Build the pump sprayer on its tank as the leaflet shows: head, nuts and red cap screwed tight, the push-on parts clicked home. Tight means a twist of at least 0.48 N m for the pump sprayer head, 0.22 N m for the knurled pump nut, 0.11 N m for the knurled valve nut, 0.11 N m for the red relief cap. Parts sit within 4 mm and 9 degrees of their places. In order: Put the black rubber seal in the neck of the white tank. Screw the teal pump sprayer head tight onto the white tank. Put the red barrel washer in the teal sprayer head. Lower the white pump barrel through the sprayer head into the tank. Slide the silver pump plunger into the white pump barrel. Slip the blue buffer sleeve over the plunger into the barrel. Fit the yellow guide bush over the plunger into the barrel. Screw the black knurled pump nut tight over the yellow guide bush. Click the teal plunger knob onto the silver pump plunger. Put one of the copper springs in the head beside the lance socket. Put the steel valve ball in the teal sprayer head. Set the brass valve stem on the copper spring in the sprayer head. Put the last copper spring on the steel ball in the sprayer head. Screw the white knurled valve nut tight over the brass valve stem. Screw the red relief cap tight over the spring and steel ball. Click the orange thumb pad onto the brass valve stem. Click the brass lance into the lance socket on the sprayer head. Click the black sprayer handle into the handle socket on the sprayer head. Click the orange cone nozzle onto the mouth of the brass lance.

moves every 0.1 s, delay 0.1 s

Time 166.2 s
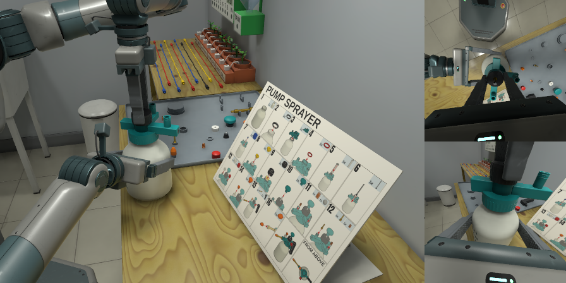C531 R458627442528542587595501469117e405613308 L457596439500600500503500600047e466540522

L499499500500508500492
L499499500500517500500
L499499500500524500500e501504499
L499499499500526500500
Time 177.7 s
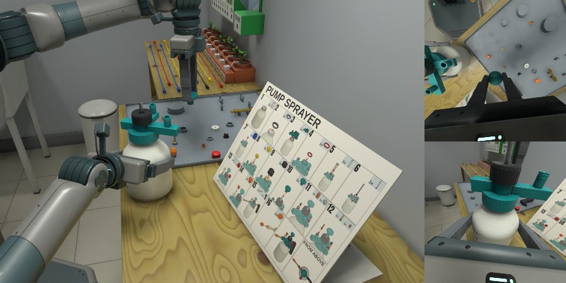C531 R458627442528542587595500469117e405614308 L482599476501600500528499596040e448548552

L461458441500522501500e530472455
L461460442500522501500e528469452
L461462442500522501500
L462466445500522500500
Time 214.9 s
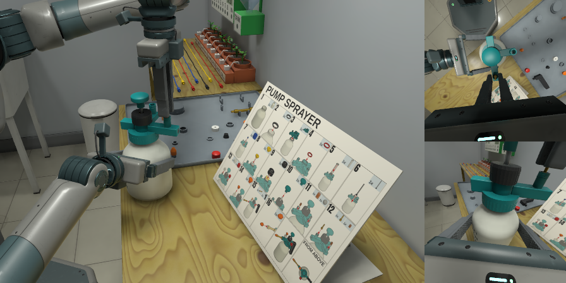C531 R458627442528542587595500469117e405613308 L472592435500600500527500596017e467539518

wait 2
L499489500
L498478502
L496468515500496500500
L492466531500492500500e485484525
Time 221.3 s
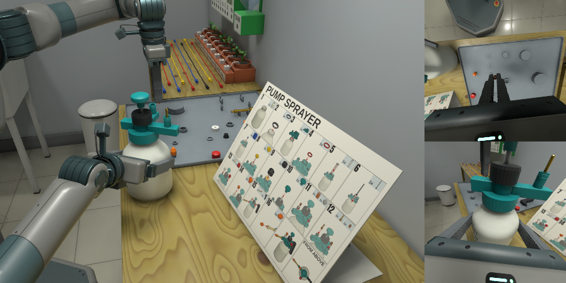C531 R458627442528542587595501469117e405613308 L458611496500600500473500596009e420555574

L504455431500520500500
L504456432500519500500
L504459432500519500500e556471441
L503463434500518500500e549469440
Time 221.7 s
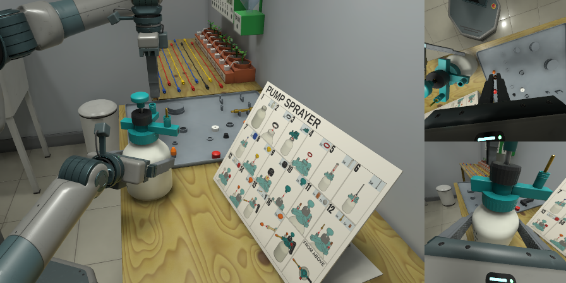C531 R458627442528542587595500469117e405613308 L460598475500600500494500600009e441547559

L503469438500517500500
L502482451500514500500
L501495465499510500500
L500502480
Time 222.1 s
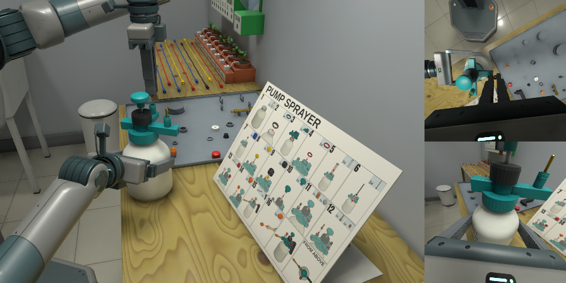C531 R458627442528542587595500469117e405613308 L461589458500600501511499599009e455538541

hold
L499501496
hold
hold
hold
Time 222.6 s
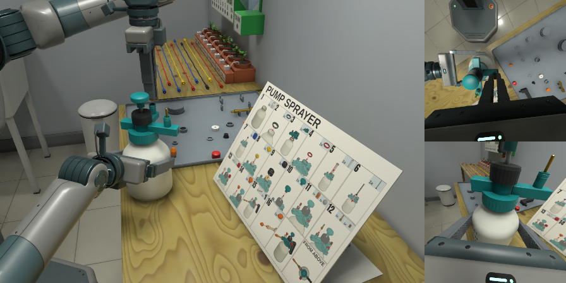C531 R458627442528542587595500469117e405614308 L461590454500600500514500599009e457538537

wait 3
L499500499
L499501499501500500500
L498503499
L498504499
L498504499
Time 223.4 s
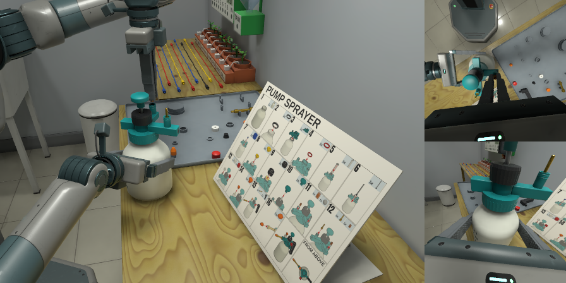C531 R458627442528542587595500469117e405614308 L461591454500600500514500599009e458538537

L498504499
L499503499
L499503500
L499503500
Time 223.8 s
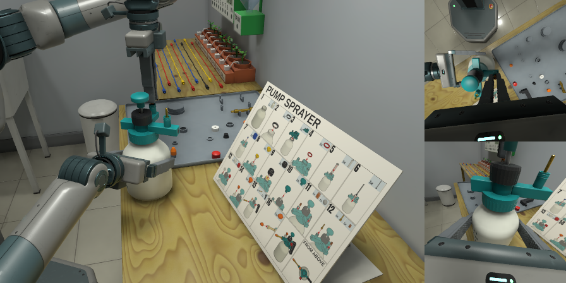C531 R458627442528542586595500469117e405614308 L461592454500600501514499599009e458539537

hold
hold
L499500499
L499500499
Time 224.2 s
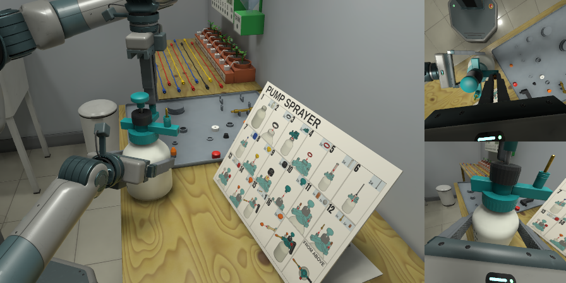C531 R458627442528542587595500469117e405614308 L461593454500600501514499599009e458539537

hold
L498501499
hold
hold
hold
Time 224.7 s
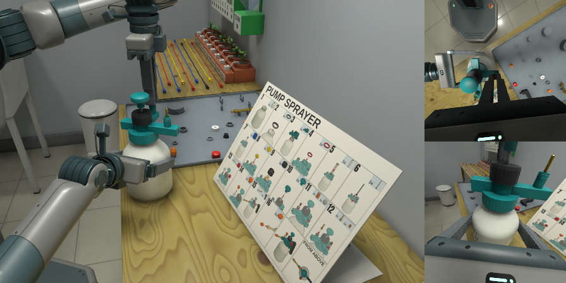C531 R458627442528542587595500469117e405614308 L461594454500600501514499599009e458540537

hold
L499499500500500500511
hold
hold
L499499499
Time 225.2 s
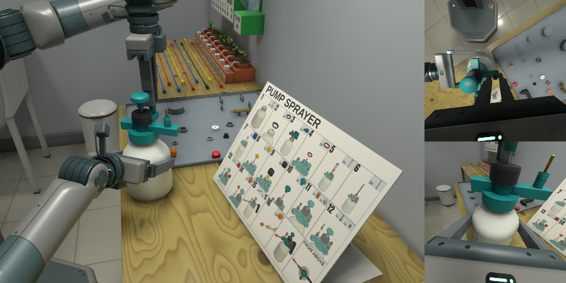C531 R458627442528542587595500469117e405614308 L461594454500600501514499599020e458540537

hold
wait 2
L499489501500498500500
L501481504500492500503
L509483515500473500500
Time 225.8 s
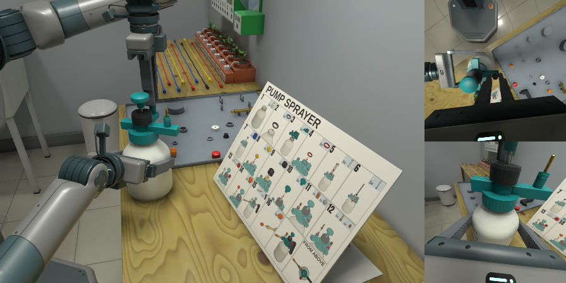C531 R458627442528542587595500469117e405614308 L461593454500600501514499599020e458540537

L516494527500451500503e484499522
L523509538500434500500e478507532
L525519543500426500500e475510535
L526525545500423500500
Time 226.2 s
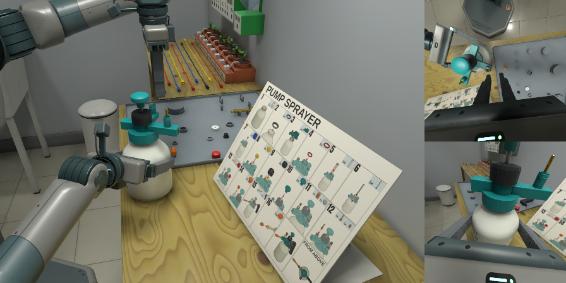C531 R458627442528542586595500469117e405614308 L466591462500600500466500594024e454539543

L527529545500422500504
L527531545501422500500
L527532545501421499500
L527532545501421499500e478516524
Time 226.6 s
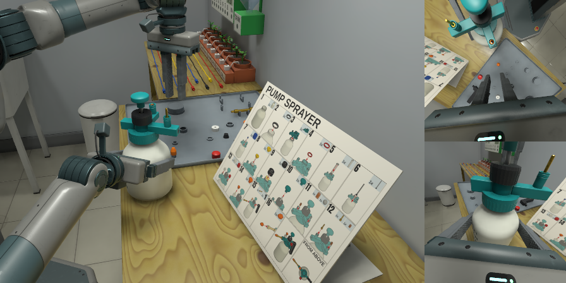C531 R458627442528542586595500469117e405614308 L475600476499600500408499539029e446544553

L527532545501421499504e479513521
L527532545501421499500e481512518
L526532545500422500500e482514517
L527532545500421500500e484512514
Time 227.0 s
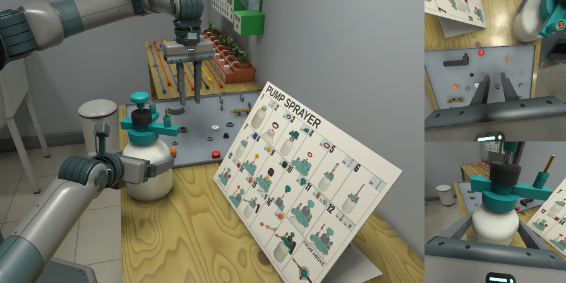C531 R458627442528542586595500469117e405614308 L484611490499600500409499458033e439548561

L527533545500421499505
L527534545501421499500
L527535545501422499500
L526538544501424500500
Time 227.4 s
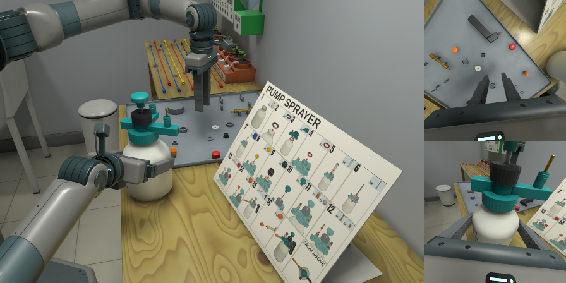C531 R458627442528542586595500469117e405614308 L492621503500600499471499404038e434552565

L524539541500429499500
L518536531500445499500
L512531521500463499500e500506500
L506520511
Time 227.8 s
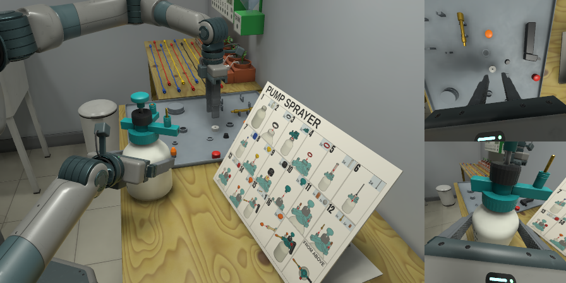C531 R458627442528542586595501469117e405614308 L500633515500600499540500408038e432556567

L502510505501491499500
L500504501
hold
L499499499500500500500
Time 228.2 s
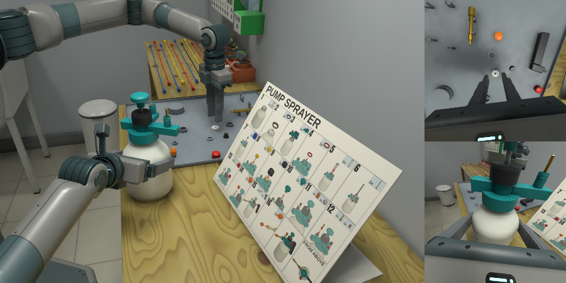C531 R458627442528542586595500469117e405613308 L501637517500600500551500414038e432557567

hold
hold
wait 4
L499505500
L499512500
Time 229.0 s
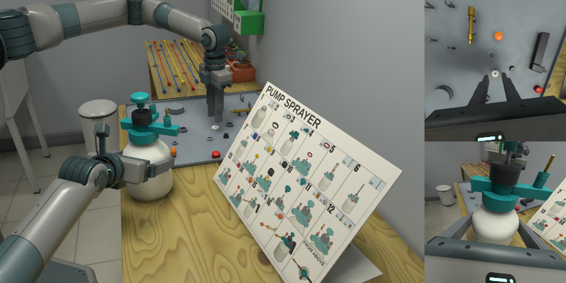C531 R458627442528542586595500469117e405613308 L501637517500600500550500414038e432557567

L499518500
L500521499
L499520499
L499518499
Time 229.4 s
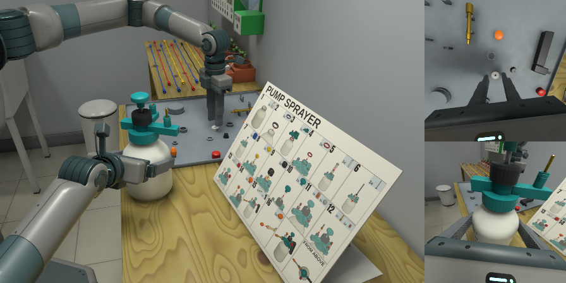C531 R458627442528542586595500469117e405613308 L501642517500600500550500414038e433558566

L499512499
hold
hold
hold
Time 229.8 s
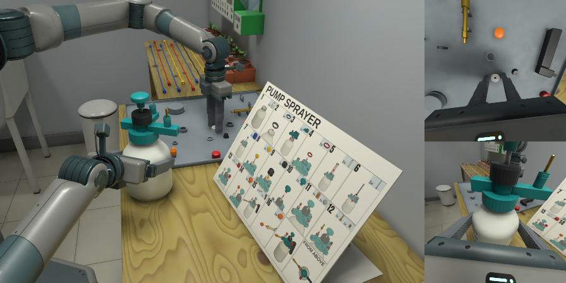C531 R458627442528542586595500469117e405613308 L501647517500600500550500414038e433560566

L499499500500499500482
hold
hold
hold
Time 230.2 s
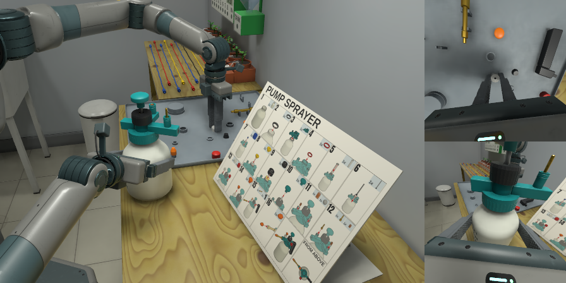C531 R458627442528542586595500469117e405613308 L501647517500600500551500414025e433560566

hold
L499499499500500500494
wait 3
L498489499
L497478496
L494463485500497499500
L490454472500494499500
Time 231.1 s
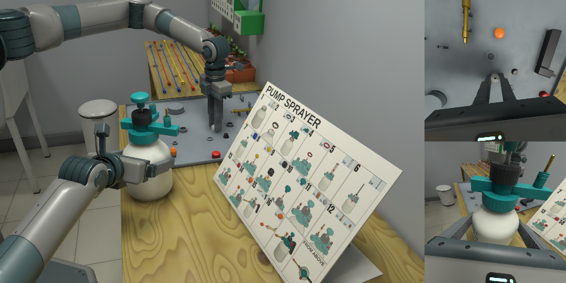C531 R458627442528542586595500469117e405613308 L501645517500600500551500414025e433559566

L485450458501491500500e511485491
L481449449501489501500e517482486
L479451443500488501500
L478452441500487501500
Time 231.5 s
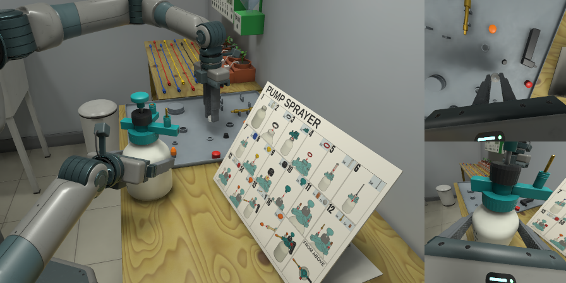C531 R458627442528542586595500469117e405613308 L498631507501600500558500418025e435555564

L477454439500487501500
L477454439500487501500
L477455438500487500500
L477455438500487500500
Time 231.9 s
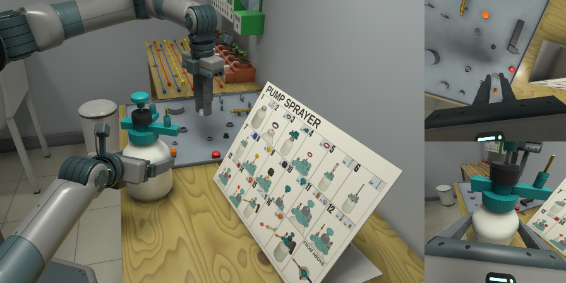C531 R458627442528542587595500469117e405614308 L491617489500600501568500427025e442550558

L477455438500486500500e530473462
L477455438500486500500e530470458
L477455438500486501500e528468457
L477455438499487501500e527468452
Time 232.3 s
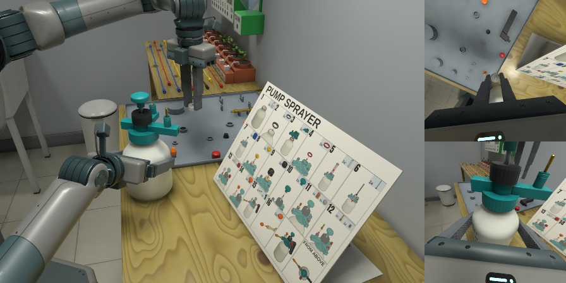C531 R458627442528542587595500469117e405614308 L485604470501600501578500438025e451542547

L477457438499487501500
L478458439500487500500
L478463441500487500500
L479469445500488500500
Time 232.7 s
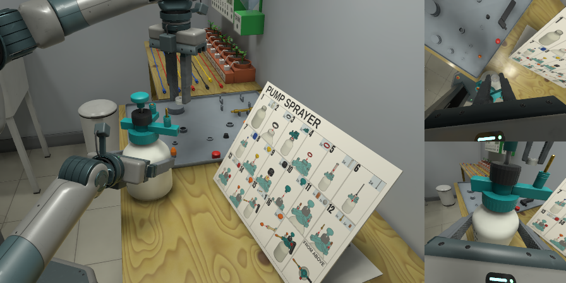C531 R458627442528542587595500469117e405614308 L478591451500600501586500449025e459532533

L483483456500491500500
L488495469499494500500
L493503483
L496503492499498500500
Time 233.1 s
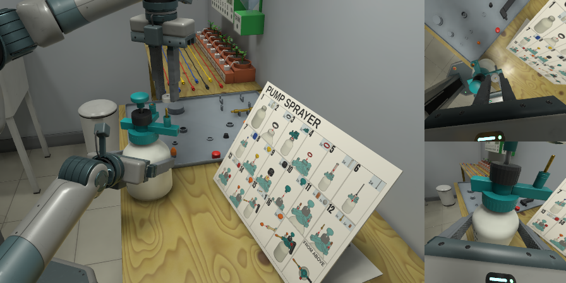C531 R458627442528542587595500469117e405614308 L473584437500600501591500459025e463526520

hold
hold
hold
hold
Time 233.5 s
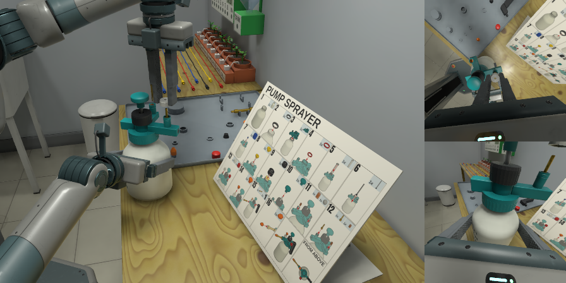C531 R458627442528542587595500469117e405614308 L472585435500600500592500461025e464526518

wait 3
L499500500
L499502501
L500503501
L499504501
L499504500
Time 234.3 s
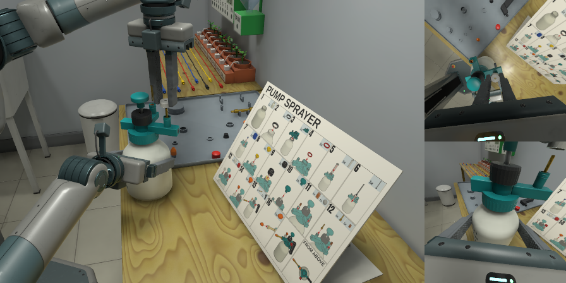C531 R458627442528542587595500469117e405614308 L472586435500600500592500460025e464526519

L499504500
L499504499
L499503499
L499504499
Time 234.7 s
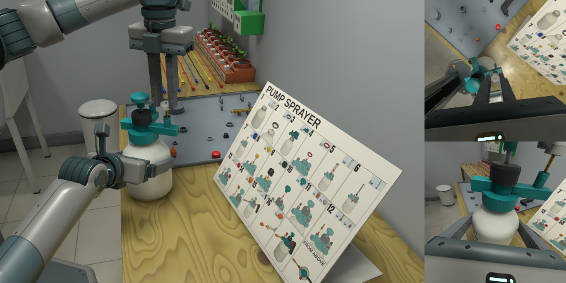C531 R458627442528542587595500469117e405614308 L473587435500600500592500460025e464527519

L499505499
L499506500
L499506500
L498507500
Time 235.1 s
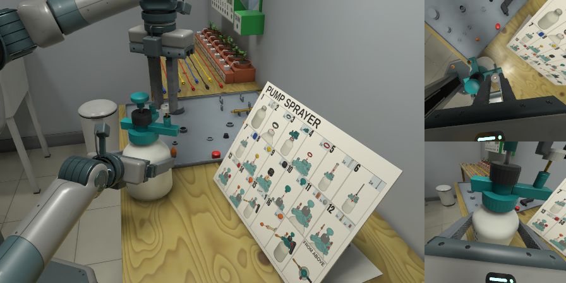C531 R458627442528542587595500469117e405614308 L473589435500600500592500460025e464528519

L498507499e501502500
L498507499
L499507500
L499506500
